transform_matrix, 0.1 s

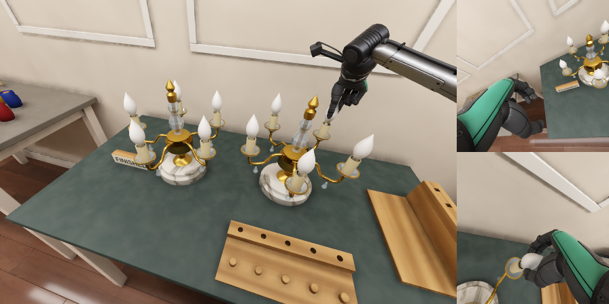R 577 -478 252, -1 3 -100, 57 -82 -3, 28, tips 14 26 124, 23 69 125, 6 68 125, -10 40 58, -21 40 52. L 535 326 462, 0 0 -100, -98 21 0, 43, tips 15 -18 124, 24 -76 125, 6 -76 125, -10 -40 66, -21 -39 59. Base. Head -14 32. Camera 154 -22 517, 73 -21 -65, -24 -97 4
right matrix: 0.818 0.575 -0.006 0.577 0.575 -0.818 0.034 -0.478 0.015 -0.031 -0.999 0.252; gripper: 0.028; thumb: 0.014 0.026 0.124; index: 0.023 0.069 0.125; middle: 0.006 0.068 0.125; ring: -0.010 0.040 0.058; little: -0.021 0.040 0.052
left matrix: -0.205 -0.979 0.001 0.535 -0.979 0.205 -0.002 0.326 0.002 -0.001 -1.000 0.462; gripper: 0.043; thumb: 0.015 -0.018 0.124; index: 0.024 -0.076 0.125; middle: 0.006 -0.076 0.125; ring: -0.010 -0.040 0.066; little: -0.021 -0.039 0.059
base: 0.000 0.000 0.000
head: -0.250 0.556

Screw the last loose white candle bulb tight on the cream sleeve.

right matrix: 0.930 0.368 -0.009 0.578 0.368 -0.929 0.029 -0.479 0.002 -0.030 -1.000 0.252; gripper: 0.013; thumb: 0.016 0.039 0.121; index: 0.023 0.064 0.124; middle: 0.006 0.063 0.123; ring: -0.010 0.041 0.057; little: -0.021 0.041 0.051
left matrix: -0.205 -0.979 0.000 0.536 -0.979 0.205 -0.002 0.326 0.002 0.000 -1.000 0.462; index: 0.024 -0.075 0.125; little: -0.022 -0.039 0.059
